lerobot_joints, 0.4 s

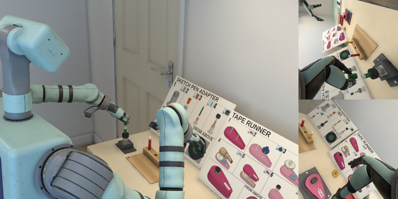R joints 44 13 -12 116 72 -152 91, 499 -132 225, 0 0 -100, 100 0 0, 81, tips 13 -10 103, 18 89 104, 3 90 105. L joints 49 68 -49 77 119 -37 -85, 622 359 139, 66 14 -74, -21 98 0, 4, tips 13 -27 104, 13 -49 105, 5 -37 55. Torso joints 280. Camera -273 -811 851, 61 69 -38, 75 -66 0
{"right_j1.pos": 43.6, "right_j2.pos": 12.6, "right_j3.pos": -12.3, "right_j4.pos": 115.8, "right_j5.pos": 71.8, "right_j6.pos": -151.5, "right_j7.pos": 90.7, "right_grip.pos": 100, "right_thumb_x.pos": 12.6, "right_thumb_y.pos": -10.3, "right_thumb_z.pos": 103.3, "right_index_x.pos": 17.8, "right_index_y.pos": 89.0, "right_index_z.pos": 104.3, "right_middle_x.pos": 3.4, "right_middle_y.pos": 89.6, "right_middle_z.pos": 105.3, "left_j1.pos": 48.5, "left_j2.pos": 67.5, "left_j3.pos": -49.1, "left_j4.pos": 76.9, "left_j5.pos": 119.2, "left_j6.pos": -37.3, "left_j7.pos": -85.2, "left_grip.pos": 5, "left_thumb_x.pos": 12.9, "left_thumb_y.pos": -26.8, "left_thumb_z.pos": 104.3, "left_index_x.pos": 13.4, "left_index_y.pos": -49.3, "left_index_z.pos": 105.1, "left_middle_x.pos": 5.4, "left_middle_y.pos": -36.8, "left_middle_z.pos": 55.1, "t1.pos": 279.9}

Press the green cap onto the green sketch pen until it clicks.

{"right_j1.pos": 43.5, "right_j2.pos": 12.6, "right_j3.pos": -12.2, "right_j4.pos": 115.9, "right_j5.pos": 71.8, "right_j6.pos": -151.6, "right_j7.pos": 90.8, "right_grip.pos": 100, "right_thumb_x.pos": 12.6, "right_thumb_y.pos": -10.3, "right_thumb_z.pos": 103.3, "right_index_x.pos": 17.8, "right_index_y.pos": 89.0, "right_index_z.pos": 104.3, "right_middle_x.pos": 3.4, "right_middle_y.pos": 89.6, "right_middle_z.pos": 105.3, "left_j1.pos": 47.8, "left_j2.pos": 67.2, "left_j3.pos": -48.4, "left_j4.pos": 75.7, "left_j5.pos": 119.5, "left_j6.pos": -37.2, "left_j7.pos": -86.2, "left_grip.pos": 0, "left_thumb_x.pos": 13.8, "left_thumb_y.pos": -33.3, "left_thumb_z.pos": 102.9, "left_index_x.pos": 14.3, "left_index_y.pos": -43.1, "left_index_z.pos": 103.2, "left_middle_x.pos": 5.3, "left_middle_y.pos": -36.8, "left_middle_z.pos": 55.0, "t1.pos": 279.9}
